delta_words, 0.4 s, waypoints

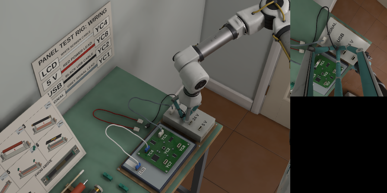R 163 1366 1006, -2 99 15, 83 11 -55, 5, tips 0 -16 198, 6 1 199, -5 1 198. Base. Camera 1437, 0 78 63, 100 0 0

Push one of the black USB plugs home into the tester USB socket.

R left 2 up 1 away 1 tipaway 0 close 5t500519498i500507501m499506505 B500500500
